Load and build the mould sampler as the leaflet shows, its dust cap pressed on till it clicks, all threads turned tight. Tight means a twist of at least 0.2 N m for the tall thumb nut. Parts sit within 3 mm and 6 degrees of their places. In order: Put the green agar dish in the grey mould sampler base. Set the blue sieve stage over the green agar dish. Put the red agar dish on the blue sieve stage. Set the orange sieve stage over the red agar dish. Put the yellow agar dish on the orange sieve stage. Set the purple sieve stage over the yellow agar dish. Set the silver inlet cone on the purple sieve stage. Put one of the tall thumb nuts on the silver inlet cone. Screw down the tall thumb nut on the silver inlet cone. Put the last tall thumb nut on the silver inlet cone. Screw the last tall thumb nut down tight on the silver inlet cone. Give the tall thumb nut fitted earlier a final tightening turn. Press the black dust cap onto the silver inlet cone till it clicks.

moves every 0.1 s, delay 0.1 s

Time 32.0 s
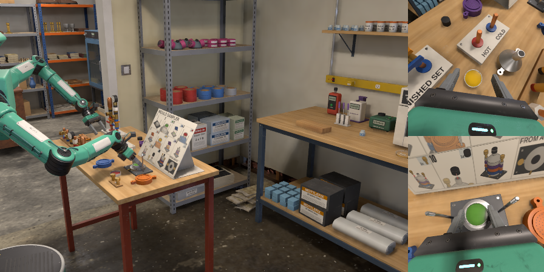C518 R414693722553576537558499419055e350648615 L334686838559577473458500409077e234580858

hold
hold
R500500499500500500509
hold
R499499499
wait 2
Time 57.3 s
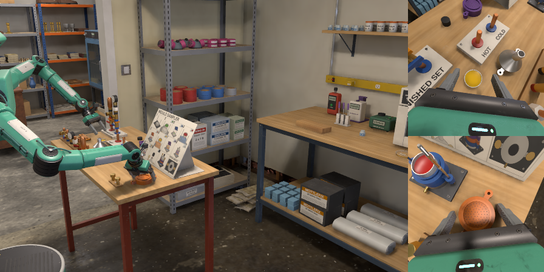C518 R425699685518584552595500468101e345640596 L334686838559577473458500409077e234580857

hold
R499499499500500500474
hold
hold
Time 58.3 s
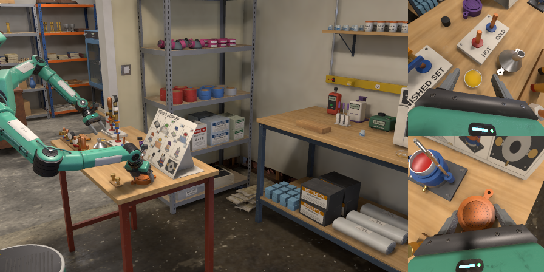C518 R425699685517584552595500468083e345641596 L334686838559577473458500409077e234580857

R491481501500509500500
R487479502500513500500
R483479503500517500500
R482480503500518500500
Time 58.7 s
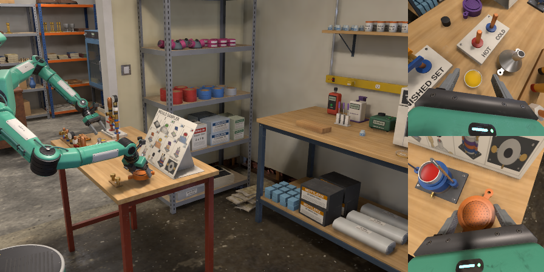C518 R422692686524584549590500456083e344638592 L334686838559577473458500409077e234580857

R482481503500518500500
R482481503500519500500
R482480503500519500500
R481480502500519500500e501498500
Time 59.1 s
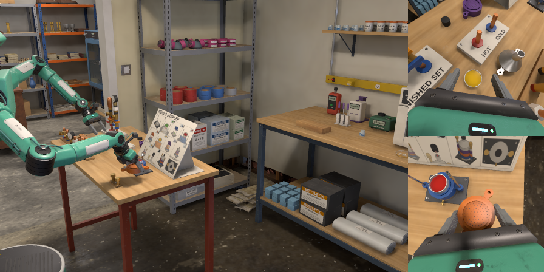C518 R415684687536584541575499434083e342636588 L334686838559577473458500409077e234580857

R481480502500519500500
R481480502500519500500
R481481503500519500500
R482482505500519500500
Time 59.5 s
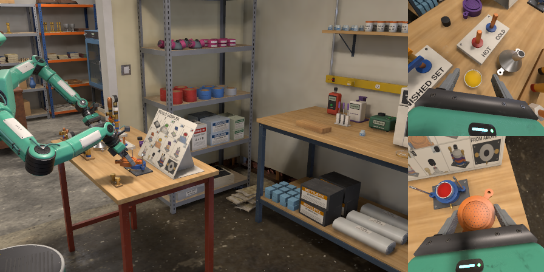C518 R407676688546584529554499416083e342636588 L334686838559577473458500409077e234580857

R484484507500519500500
R488488512500519500500
R492493518500519500500
R494496522500519500500
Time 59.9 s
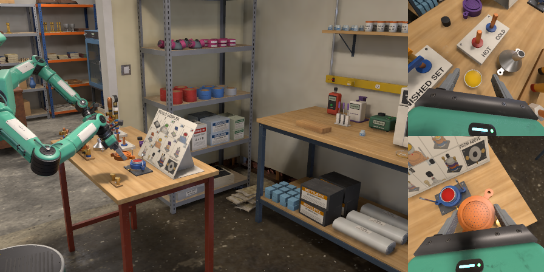C518 R401670693553584514525500403083e347641599 L334686838559577473458500409077e234580857

R495497523500519500500e515510542
R496497523500519500500e518499541
R496498523500519500500e520490540
R496498522500517500500e518488538
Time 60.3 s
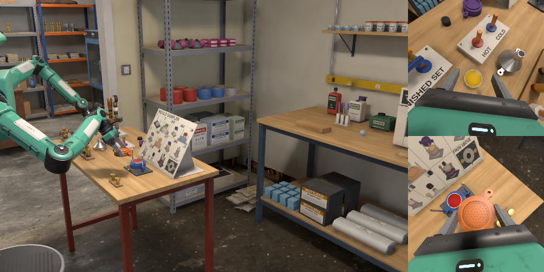C518 R399669703554584498497500400083e354641616 L334686838559577473458500409077e234580857

R496498520500515500500e515489535
R496497514500512500500e510492526
R497498508500507500500e507492517
R499499502500503500500
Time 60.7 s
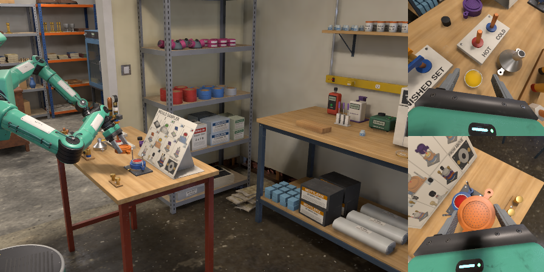C518 R398669710553584488478500402083e358638625 L334686839559577473458500409077e234580857

hold
R499499499
hold
hold
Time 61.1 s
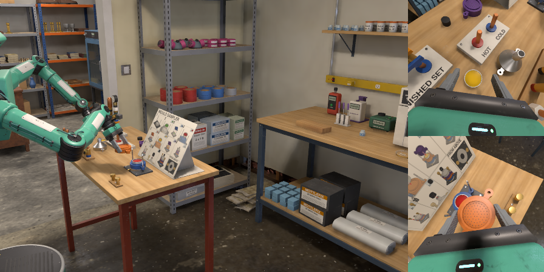C518 R398669711553584486475500403083e359637627 L334686838559577473458500409077e234580857

hold
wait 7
R500498498
hold
R500499498
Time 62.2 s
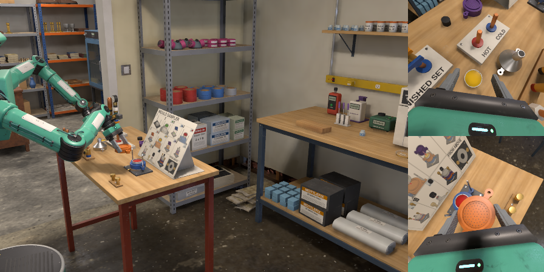C518 R398669711553584487475500403083e359637627 L334686838559577473458500409077e234580857

hold
R499499498
hold
R502499500e502496503
R506499503e505491504
R512499506e507486507
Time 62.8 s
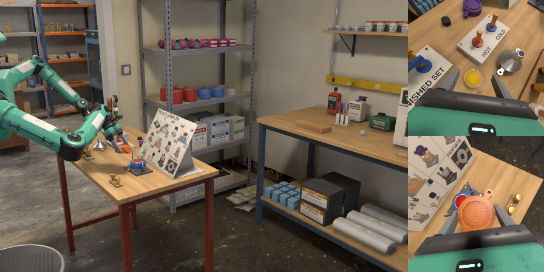C518 R399669712553584486475500403083e360635627 L334686838559577473458500409077e234580857

R517499509501501499500e509482510
R522499511e509481513
R524499512e507487515
R522500512501499500500
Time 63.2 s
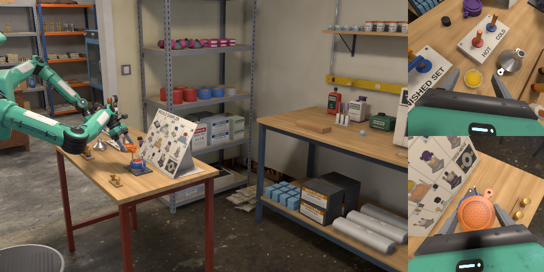C518 R407669716553584486474501403083e363628632 L334686838559577473458500409077e234580857

R518502510
R512504506501500499500
R507506502
R502508500
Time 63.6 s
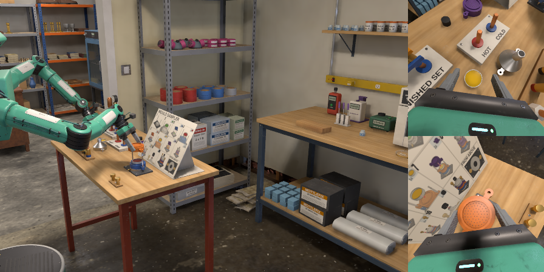C518 R413670720553584487475501403083e364628636 L334686838559577473458500409077e234580857

R500509499
R500508500
R501511501
R499512501
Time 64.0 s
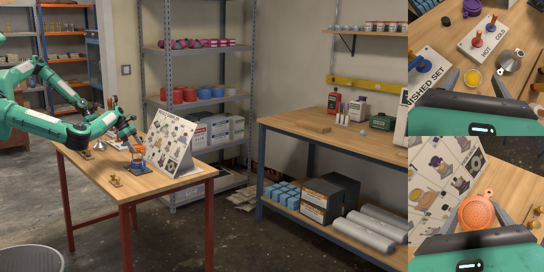C518 R414672720554583488475502403083e363629636 L333686838559576473458500409077e234580857

R496512500
R497513497
R499513496
R500514498
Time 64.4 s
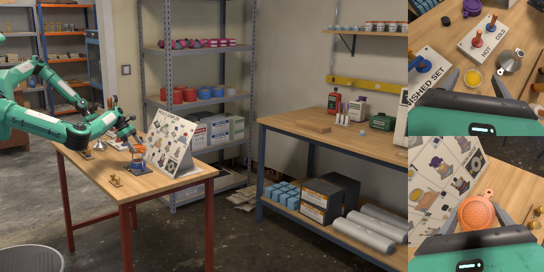C518 R414672720555582487474502403083e363629636 L334686838559577473458500409077e234580857

R500515501
R499516501
R499517499
hold
